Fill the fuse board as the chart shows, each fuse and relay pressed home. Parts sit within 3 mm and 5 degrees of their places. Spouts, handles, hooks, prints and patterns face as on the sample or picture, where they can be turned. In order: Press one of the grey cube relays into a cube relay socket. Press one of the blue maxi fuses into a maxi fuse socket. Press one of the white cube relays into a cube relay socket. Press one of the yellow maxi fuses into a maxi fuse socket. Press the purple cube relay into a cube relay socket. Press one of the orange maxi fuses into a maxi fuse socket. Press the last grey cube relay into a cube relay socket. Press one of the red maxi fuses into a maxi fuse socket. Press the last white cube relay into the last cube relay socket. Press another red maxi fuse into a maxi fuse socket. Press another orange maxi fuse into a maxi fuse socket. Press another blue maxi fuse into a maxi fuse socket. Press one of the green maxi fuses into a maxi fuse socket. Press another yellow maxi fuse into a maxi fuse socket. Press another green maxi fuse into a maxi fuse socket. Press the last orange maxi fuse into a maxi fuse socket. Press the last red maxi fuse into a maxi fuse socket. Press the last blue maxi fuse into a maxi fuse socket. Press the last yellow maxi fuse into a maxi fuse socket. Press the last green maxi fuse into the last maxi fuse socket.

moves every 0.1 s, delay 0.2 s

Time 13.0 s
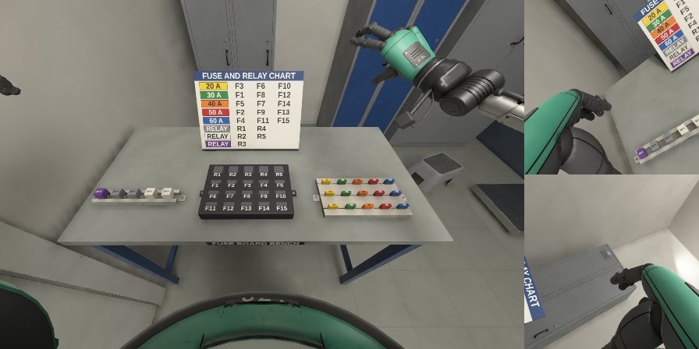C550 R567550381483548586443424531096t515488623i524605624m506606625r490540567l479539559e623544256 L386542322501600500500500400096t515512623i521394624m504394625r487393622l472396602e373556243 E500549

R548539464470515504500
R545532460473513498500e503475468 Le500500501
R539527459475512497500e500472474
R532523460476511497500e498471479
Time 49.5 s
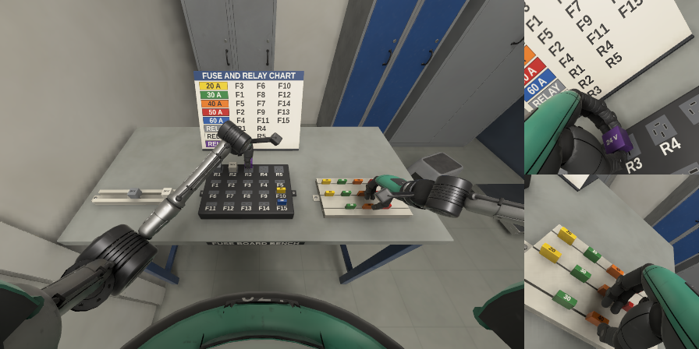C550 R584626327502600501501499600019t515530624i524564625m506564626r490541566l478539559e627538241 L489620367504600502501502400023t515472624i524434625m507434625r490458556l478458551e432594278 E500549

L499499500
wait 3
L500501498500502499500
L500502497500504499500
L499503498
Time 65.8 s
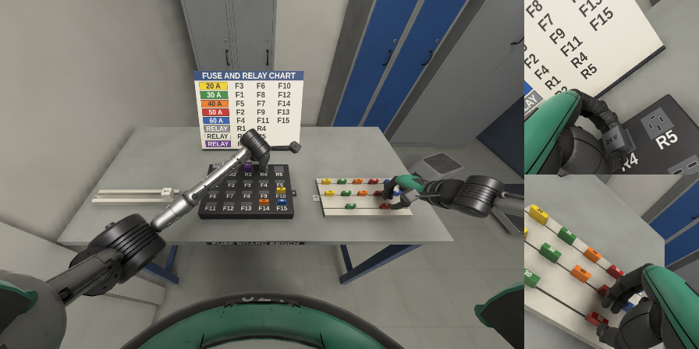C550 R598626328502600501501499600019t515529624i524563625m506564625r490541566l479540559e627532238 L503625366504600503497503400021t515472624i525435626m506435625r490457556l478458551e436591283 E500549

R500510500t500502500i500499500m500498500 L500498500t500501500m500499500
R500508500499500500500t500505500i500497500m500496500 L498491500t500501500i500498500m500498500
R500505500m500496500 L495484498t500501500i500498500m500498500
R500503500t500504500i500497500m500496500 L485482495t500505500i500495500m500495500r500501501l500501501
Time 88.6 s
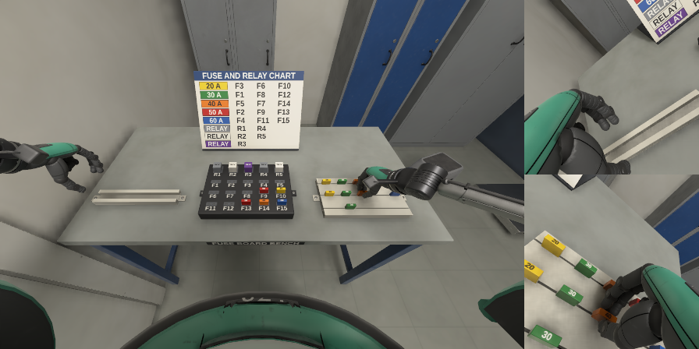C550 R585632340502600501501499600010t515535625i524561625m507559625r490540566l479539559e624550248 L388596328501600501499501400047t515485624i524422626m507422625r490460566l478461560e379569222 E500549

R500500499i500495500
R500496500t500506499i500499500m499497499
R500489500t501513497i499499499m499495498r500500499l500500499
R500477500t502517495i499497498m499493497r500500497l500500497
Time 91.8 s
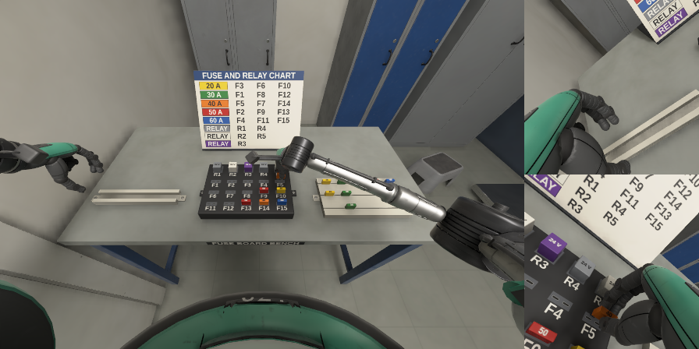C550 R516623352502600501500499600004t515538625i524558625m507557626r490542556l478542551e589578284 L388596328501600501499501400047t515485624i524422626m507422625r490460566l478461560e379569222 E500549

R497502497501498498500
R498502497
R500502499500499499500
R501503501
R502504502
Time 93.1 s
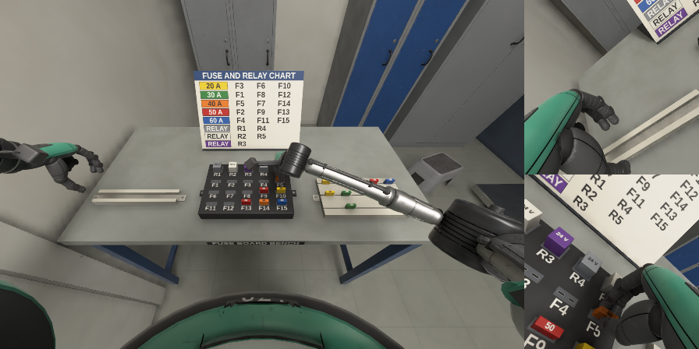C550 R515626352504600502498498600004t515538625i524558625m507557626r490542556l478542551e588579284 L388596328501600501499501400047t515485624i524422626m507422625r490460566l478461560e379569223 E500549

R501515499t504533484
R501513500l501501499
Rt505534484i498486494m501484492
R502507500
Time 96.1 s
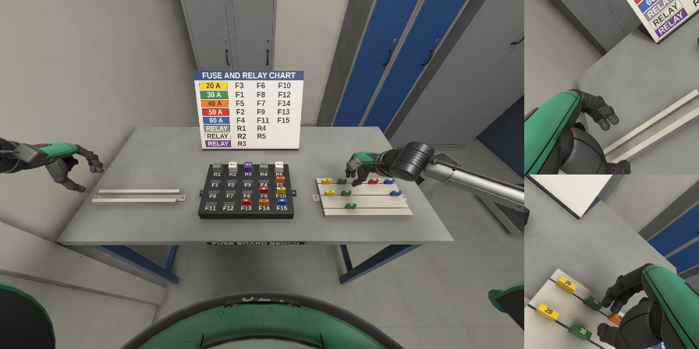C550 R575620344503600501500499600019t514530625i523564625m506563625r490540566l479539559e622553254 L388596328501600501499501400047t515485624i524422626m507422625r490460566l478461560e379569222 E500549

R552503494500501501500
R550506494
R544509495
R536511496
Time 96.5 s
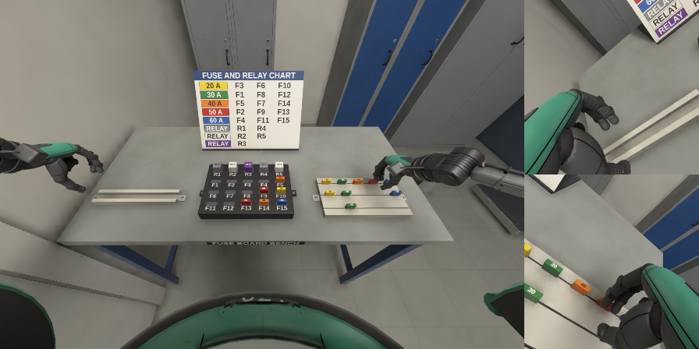C550 R597621342502600501500499600019t514530625i523564625m506563625r490540566l479539559e626542245 L388596328501600501499501400047t515485624i524422626m507422625r490460566l478461560e379569222 E500549

R526509498499501500500
R516506499
R507503499
hold
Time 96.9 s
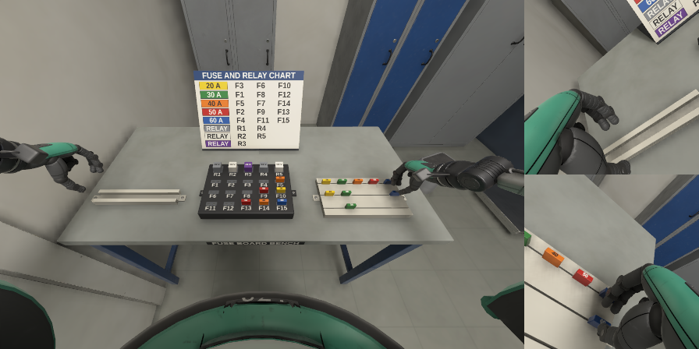C550 R611625340502600500501500600019t514530625i523564625m506563625r490540566l479539559e626539242 L388596328501600501499501400047t515485624i524422626m507422625r490460566l478461560e379569222 E500549

R500500500
hold
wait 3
R499499500
hold
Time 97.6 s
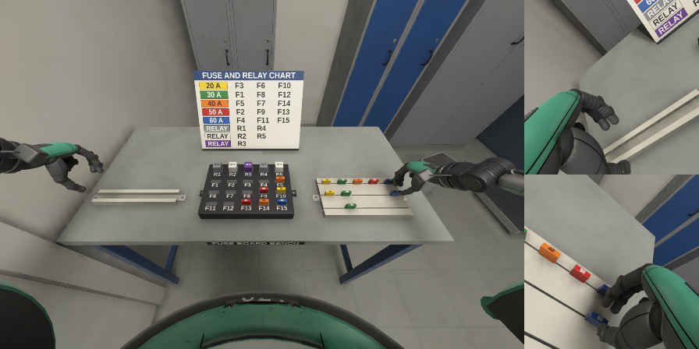C550 R613626340502600500501500600019t514530625i523564625m506563625r490540566l479539559e626539242 L388596328501600501499501400047t515485624i524422626m507422625r490460566l478461560e379569222 E500549

R499500500
hold
hold
R500504499501500500500
R501509499
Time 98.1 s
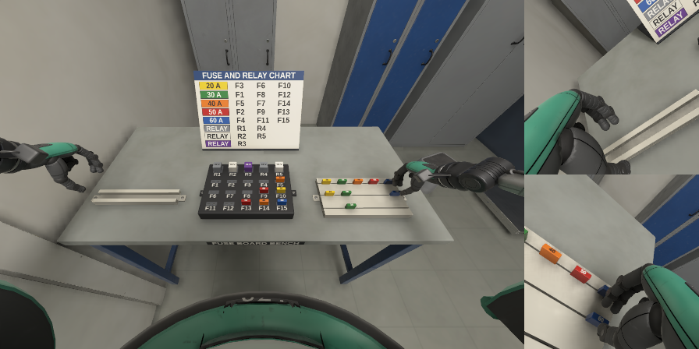C550 R612626340502600500501500600019t514530625i523564625m506563625r490540566l479539559e627539242 L388596328501600501499501400047t515485624i524422626m507422625r490460566l478461560e379569222 E500549

R501511499501500500500
R500510499t501503500i500498500m500498500
R500508500t501506500i500496500m500496500
R500505500i500496500m500496500
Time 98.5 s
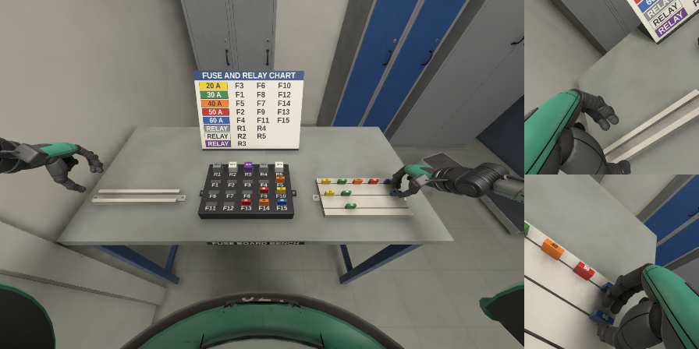C550 R612630340502600502501498600019t514530625i523564625m506563625r490540566l479539559e626540242 L388596328501600501499501400047t515485624i524422626m507422625r490460566l478461560e379569222 E500549

R500503500t500505500i500495500m500495500
Rt500505500i500495500m500495500
Rt500505500i500495500m500495500
Rt500501500i500499500m500499500
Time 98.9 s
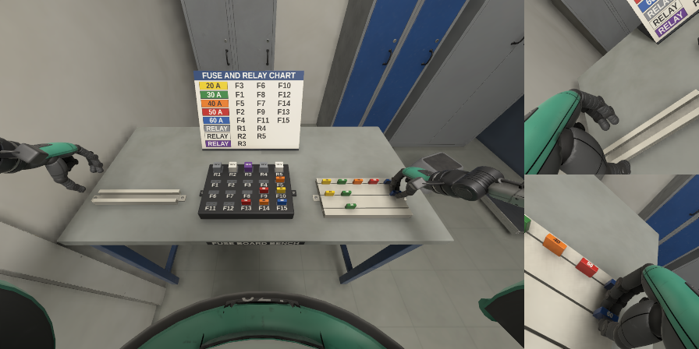C550 R612632340502600502501498600008t515536625i524559625m506558625r490540566l479539559e626542243 L388596328501600501499501400047t515485624i524422626m507422625r490460566l478461560e379569222 E500549

R501495500t500506498i499498499m500498499r500500499
R500488500t501512495i499496498m499496497r500500497l500500498
R500476500t501514495i499494498m499494497l501500497
R497468500r500500497
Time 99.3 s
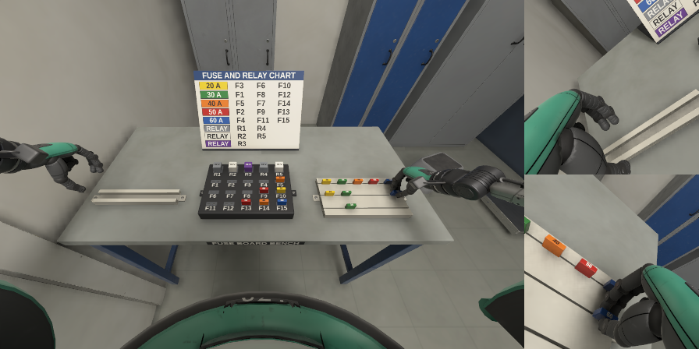C550 R613630340502600502501498600006t515537625i523558626m507557626r490540565l479539559e626541243 L388596328501600501499501400047t515485624i524422626m507422625r490460566l478461560e379569222 E500549

R482469501t501513496i499493498m500493498r500500497l501501497
R465475503m500493497r500500497
R453486505r500500497l500500498
R446495506r500500497l500500498
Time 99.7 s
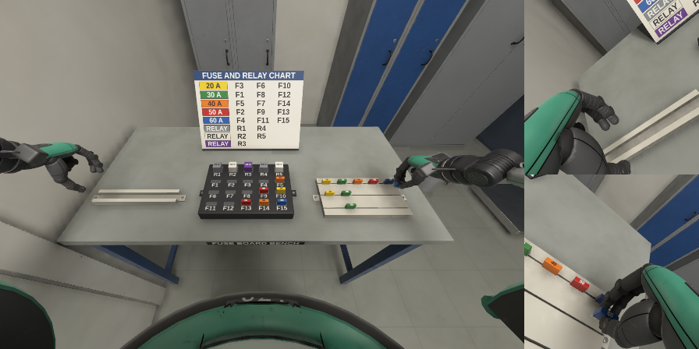C550 R607618340502600502501498600004t515538624i524557626m506557626r490540561l479539555e627536241 L388596328501600501499501400047t515485624i524422626m507422625r490460566l478461560e379569223 E500549

R444500506500499500500
R444500507
R445500506r500501498l500501498e490528526
R445499505e487528528
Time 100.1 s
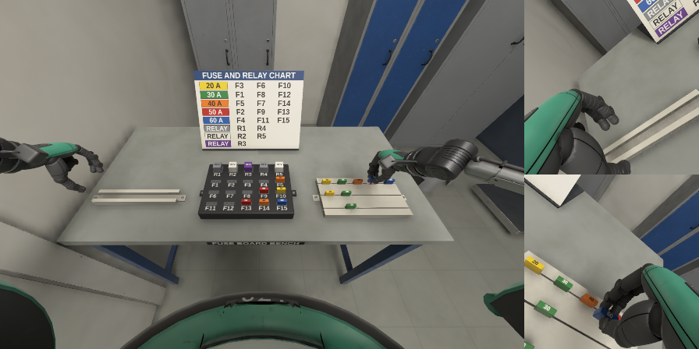C550 R584616343502600502500498600004t515538625i524557626m507557625r491540558l479540553e626543246 L388596328501600501499501400047t515485624i524422626m507422625r490460566l478461560e379569222 E500549

R444499506e483530531
R444501505r499501499l500501499
R444500506
R444499506
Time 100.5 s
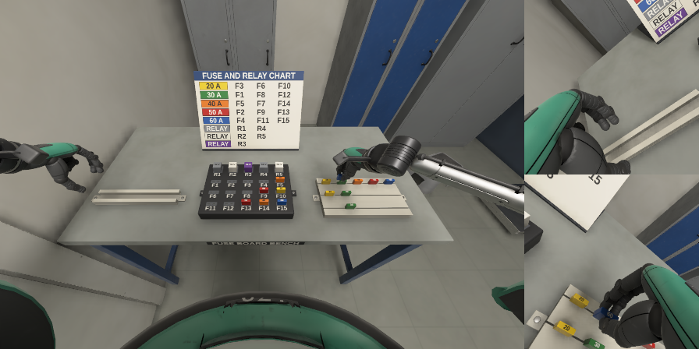C550 R560616346502600502501498600004t515538625i524557626m507557625r491541557l479541551e620556258 L388596328501600501499501400047t515485624i524422626m507422625r490460566l478461560e379569222 E500549

R444499505r500502499
R445500505500499499500
R445499506e461517532
R445500505e458513530
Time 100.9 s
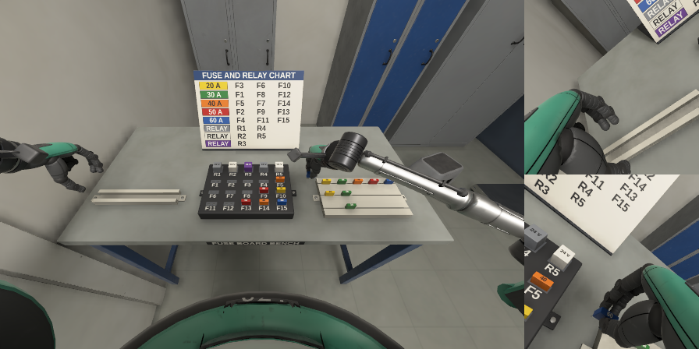C550 R536616348502600502500498600004t515538625i524557626m507557625r490542556l478541551e607569272 L388596328501600501499501400047t515485624i524422626m507422625r490460566l478461560e379569222 E500549

R444500505e456512527
R446501505e455510523
R458507504e463508515
R471513503e475507508
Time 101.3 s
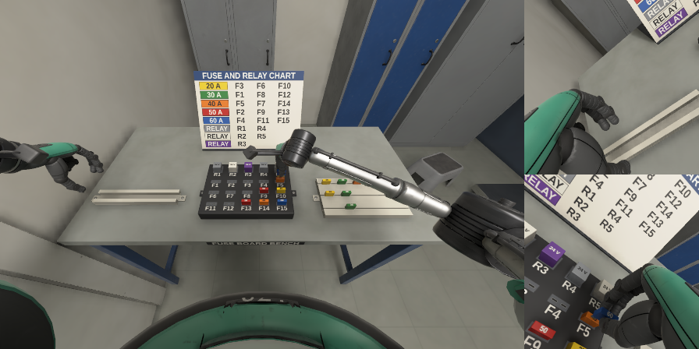C550 R512616351503600502500498600004t515538625i524557626m507557625r490543556l478541551e589576285 L388596328500600501499501400047t515485624i524422626m507422625r490460566l478461560e379569222 E500549

R485515501
R495512500
R500506500
R501503500
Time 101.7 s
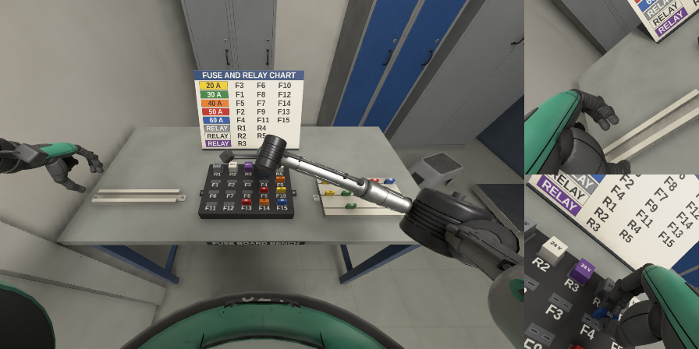C550 R501621352503600502500498600004t515538625i524557626m507557625r490543556l478541551e577579289 L388596327501600501499501400047t515485624i524422626m507422625r490460566l478461560e380569222 E500549

hold
hold
R499501499500499500500
R499502499500499501500
R499503499
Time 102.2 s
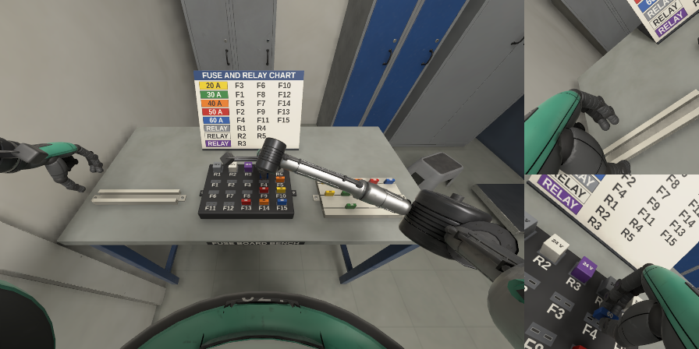C550 R501623352503600502500498600004t515538625i524557626m507557625r490543556l478541551e577579289 L388596328501600501499501400047t515485624i524422626m507422625r490460566l478461560e379569222 E500549

R500503500
R501503501
R502504501
R501506501
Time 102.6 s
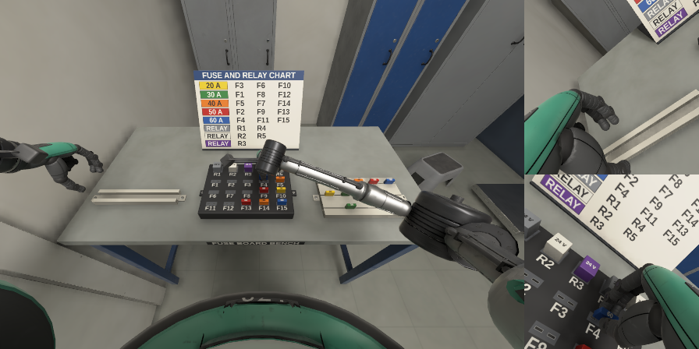C550 R500624351502600502499498600004t515538625i524557626m507557625r490543556l478541551e577580289 L388596328501600501499501400047t515485624i524422626m507422625r490460566l478461560e379569222 E500549

R500507500
hold
hold
hold
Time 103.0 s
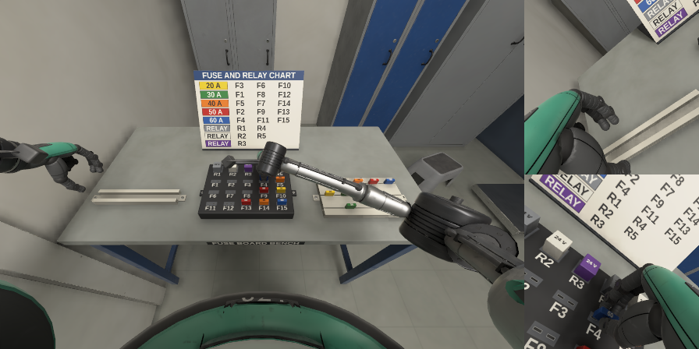C550 R501626352502600502499498600004t515538625i524557626m507557625r490543556l478541551e577580288 L388596328501600501499501400047t515485624i524422626m507422625r490460566l478461560e379569223 E500549

R500507499t503521492i498490496m499490496r500500501l500500501
R501511499t504530486i497485494m499486493
R501513499t504531485i497485493
R501515499
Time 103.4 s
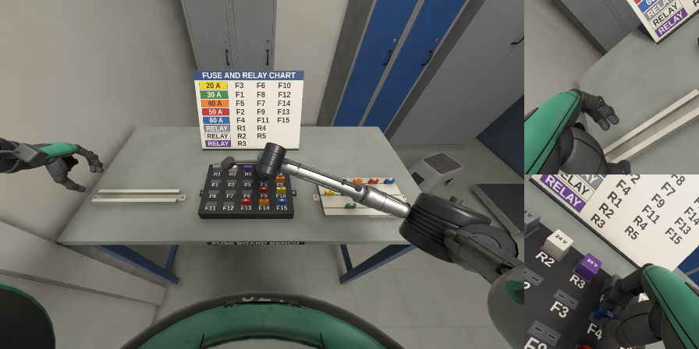C550 R501626352502600503499497600004t515538625i524557625m506556625r490543556l478541551e577581288 L388596328501600501499501400047t515485624i524422626m507422625r490460566l478461560e379569223 E500549

R501515500r500500499l500500499
Ri497486494
R500508500
R500503500
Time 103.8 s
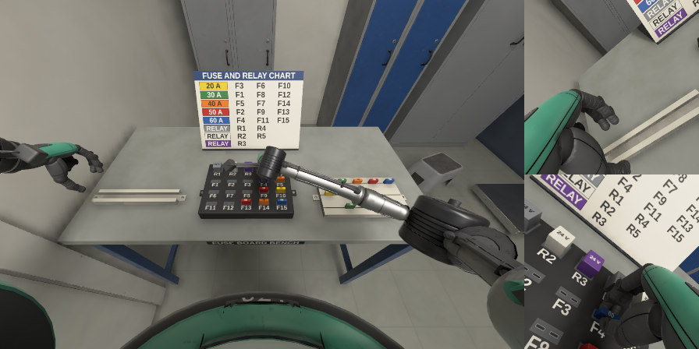C550 R501628352501600503499497600003t515538624i523556625m508556624r490543557l478541551e577582288 L388595328501600501499501400047t515485624i524422626m507422625r490460566l478461560e379569223 E500549

R500501500
R500499501
hold
R500499500
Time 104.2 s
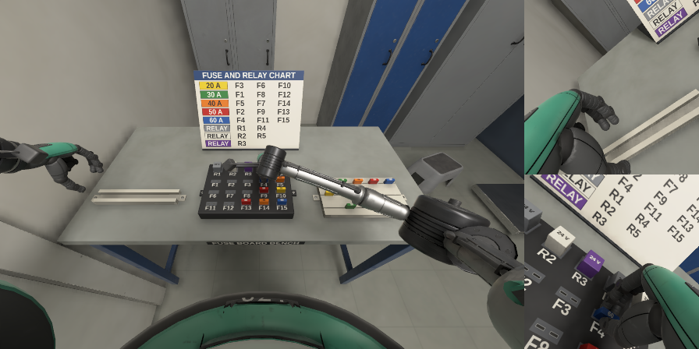C550 R501628352502600502499498600003t515538624i523556625m508556625r490543556l478541551e577581287 L388596327501600501499501400047t515485624i524422626m507422625r490460566l478461560e379569222 E500549

hold
hold
Rt502516494i499493497m498493496
R500500501t500501500i500500501m500499500
Rt500499500i500501500m500501500
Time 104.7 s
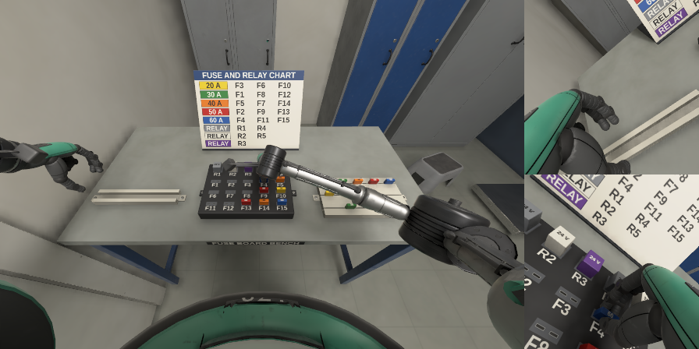C550 R501628352502600502499498600003t515538624i523556625m508556625r490543556l478541551e577581287 L388596327501600501499501400047t515485624i524422626m507422625r490460566l478461560e379569222 E500549

R500498500t500499500i500502500m501502500
R501492499t500499499i500502499m500502499
R505485499t500498500i500503500m500503500
R515482495t500494499i500506500m500506500r500499504l501499503e516491499
R527484490t500495500i500504500m499505500
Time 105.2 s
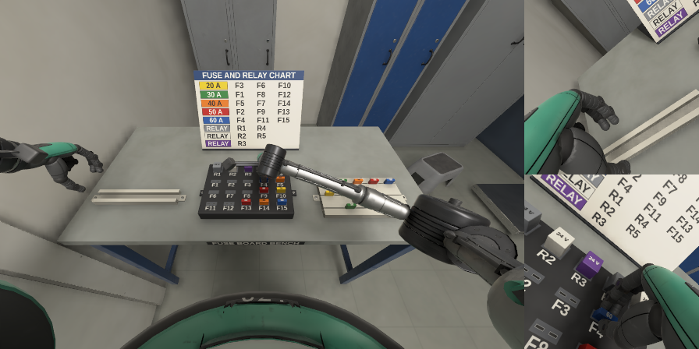C550 R501626352502600502499498600008t515535625i523559625m508558625r490543556l478541551e577581288 L388596327501600501499501400047t515485624i524422626m507422625r490460566l478461560e379569222 E500549

R539491486m499503500r500498507l501498506
R546498484l500499503
R549500484i501500500r500500504
R549500484499501500500r500500502l500500502e542483472
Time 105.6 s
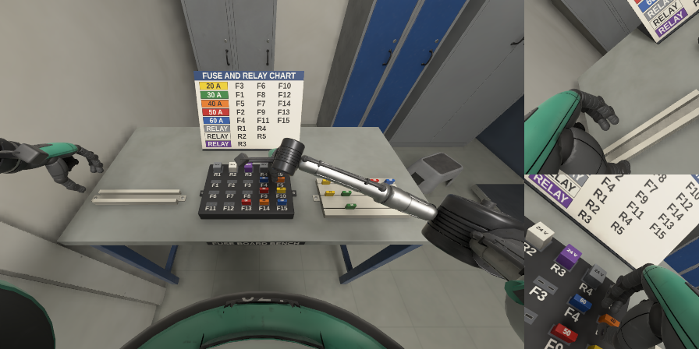C550 R512620348502600502499498600018t515530624i523563625m507564625r490541560l479540554e588578284 L388596328501600501499501400047t515485624i524422626m507422625r490460566l478461560e380569222 E500549

R549500484r500500502e540479471
R548501483e538476468
R549502483r500500502l500500502
R549502484
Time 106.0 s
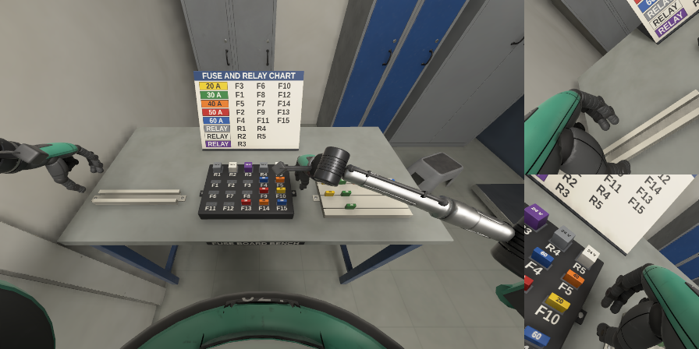C550 R533620341502600502500498600019t515530624i524563625m507564625r490541564l478539557e606571272 L388596328501600501499501400047t515485624i524422626m507422625r490460566l478461560e379569222 E500549

R549504483499501500500
R547505484l501500501
R541508486r500499500
R533511489
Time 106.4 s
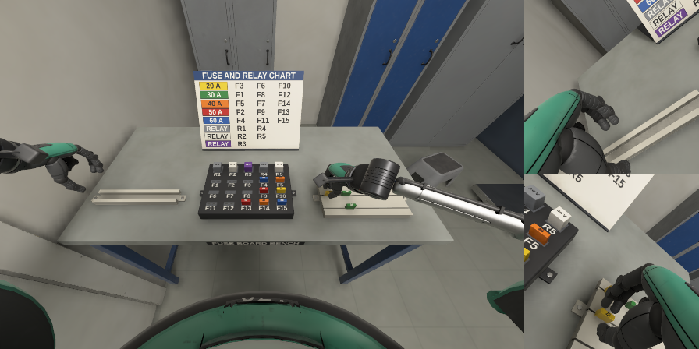C550 R554621333502600502500498600019t515530624i524563625m507564625r490541566l478539559e620558256 L388596328501600501499501400047t515485624i524422626m507422625r490460566l478461560e379569222 E500549

R523511493500501500500
R515508496
R507504498
R502501499
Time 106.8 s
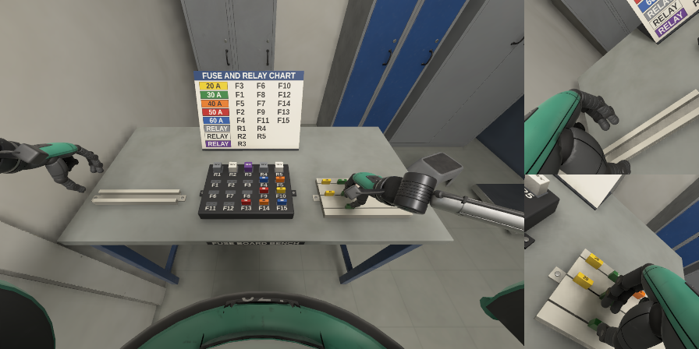C550 R569625328502600501501499600019t515530624i524563625m507564625r490540566l479539560e625548247 L388596328501600501499501400047t515485624i524422626m507422625r490460566l478461560e379569222 E500549

hold
R500500500
R500501500
R500505500
R501509500
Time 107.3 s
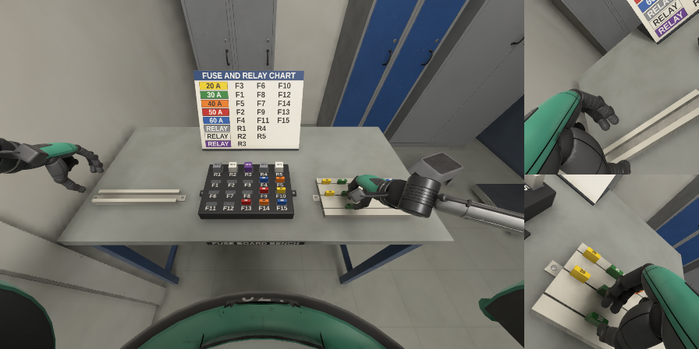C550 R570626328502600501501499600019t515530624i524563625m507564625r490540566l479539560e625547246 L388596328501600501499501400047t515485624i524422626m507422625r490460566l478461560e379569222 E500549

R501511500
R500510500t500503500i500498500m499498500
R500508500t500505500i500496500m499495500
R500505500
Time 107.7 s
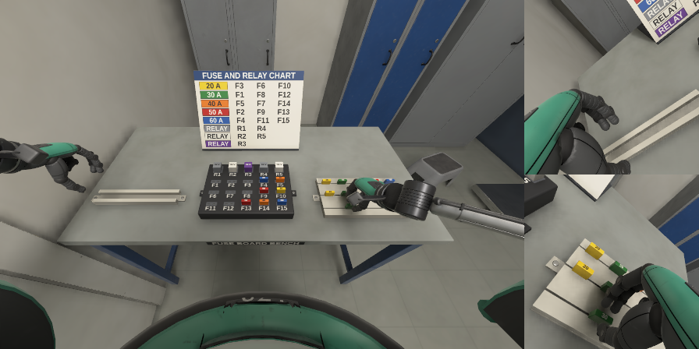C550 R571630328502600501501499600019t515530624i524563625m507564625r490540566l479539560e625548246 L388596328501600501499501400047t515485624i524422626m507422625r490460566l478461560e379569222 E500549

R500503500t500505500i500496500m500495500
R500502500t500504500i500496500m500496500
Rt500504500i500496500m500496500
R500499500t500499500i500496500m500501500
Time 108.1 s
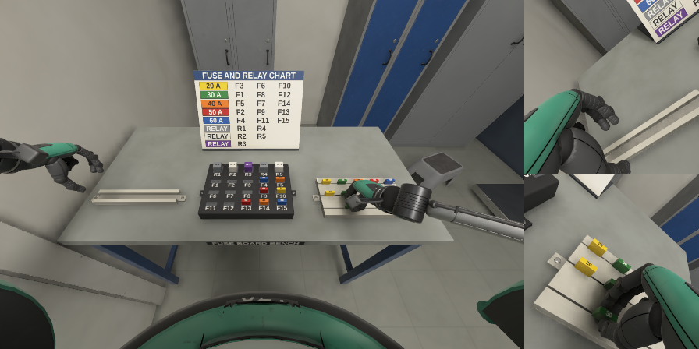C550 R571632328502600501501499600008t515535624i524558625m506558625r490540566l479539560e625550247 L388596328501600501499501400047t515485624i524422626m507422625r490460566l478461560e379569222 E500549

R500494500t500504498i499499499m500499499
R500488500t501510497i499498499m500497498r500501498l500500498
R500477500t502515495i498496498m500494497r500500497
R498469500t501513496l501500497
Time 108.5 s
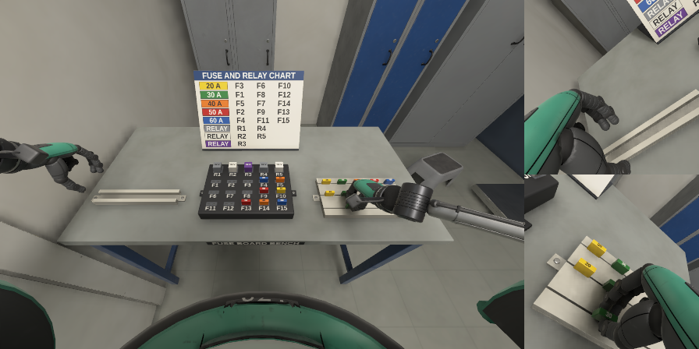C550 R571631328502600501501499600007t515536624i524556625m506558625r490540566l479539560e625549246 L388596328501600501499501400047t515485624i524422626m507422625r490460566l478461560e379569222 E500549

R484469502t501511496i499494497m500494497r500500497
R468473505i499494498r500500497l501500497
R455484506
R449494508m499494498r500500497l500500498e482538535
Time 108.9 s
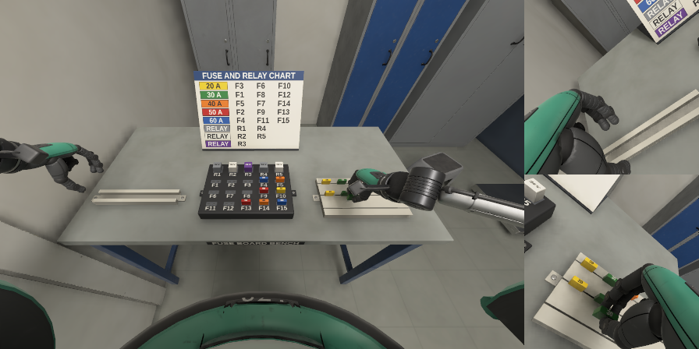C550 R566619329502600502501498600004t515538624i524557625m507557625r491540563l480539557e625546246 L388596328501600501499501400047t515485624i524422626m507422625r490460566l478461560e379569223 E500549

R446499509500499500500l500500498
R446500509r499500497l500500498
R446500507
R446499507r500501498l500501498
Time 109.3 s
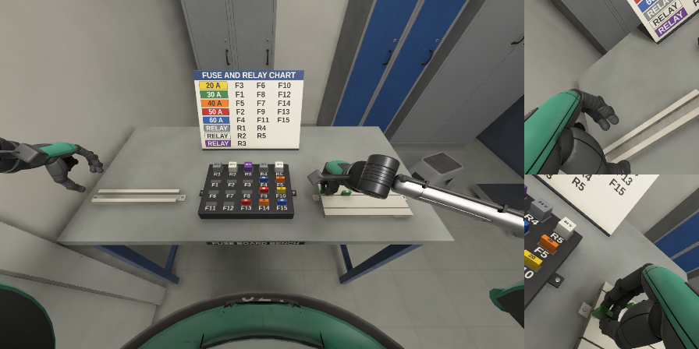C550 R544616332502600501500499600004t515538624i523557625m506557625r491540560l479539554e618560260 L388596327501600501499501400047t515485624i524422626m507422625r490460566l478461560e379569222 E500549

R446499508e457524534
R446500508e455519532
R446500508500499500500r499501499l500501499e453516529
R446500507e452513526
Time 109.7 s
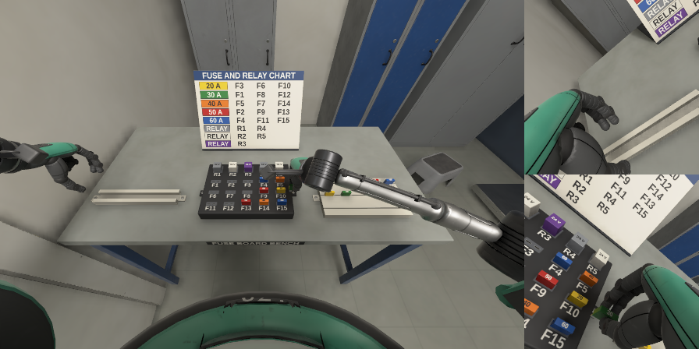C550 R521616336502600501501499600004t515538624i523557625m506557625r491541557l479540552e601575275 L388596328500600501499501400047t515485624i524422626m507422625r490460566l478461560e379570222 E500549

R446499507e451509524
R448501507501500500500r500502499l500501500e452506519
R459507506
R472513504
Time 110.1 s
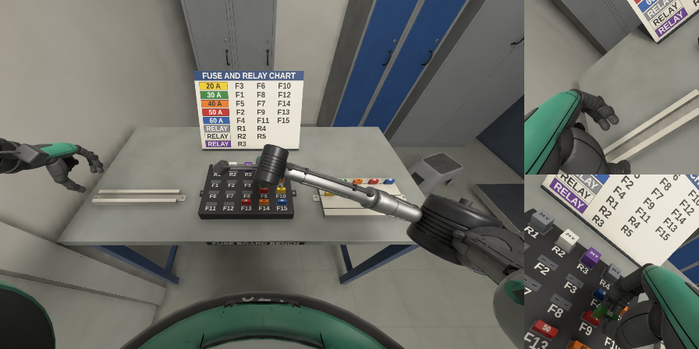C550 R498616339502600501500499600004t515538624i523557625m506557625r490541557l478541551e580580287 L388596328501600501499501400047t515485624i524422626m507422625r490460566l478461560e379569222 E500549

R486515502501499501500
R496512500
R501506500
R501502500500500500500
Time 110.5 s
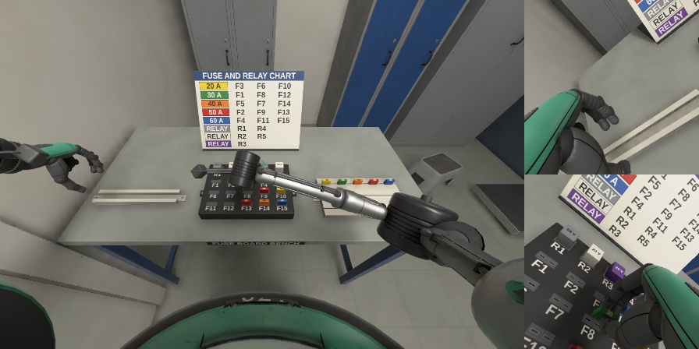C550 R487622341502600502499498600004t515538624i523557625m506557625r490543556l478542551e568582290 L388596328501600501499501400047t515485624i524422626m507422625r490460566l478461560e380569222 E500549

hold
hold
R500501498501500500500
R500503498502500500500
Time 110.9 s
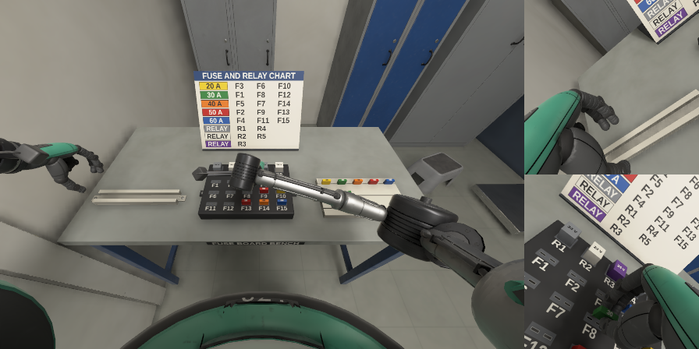C550 R487623341502600502499498600004t515538624i523557625m506557625r490543556l478542551e568583289 L388596328501600501499501400047t515485624i524422626m507422625r490460566l478461560e379569222 E500549

R500505498502500500500
R501504500
R501504501
R502504502t500510497
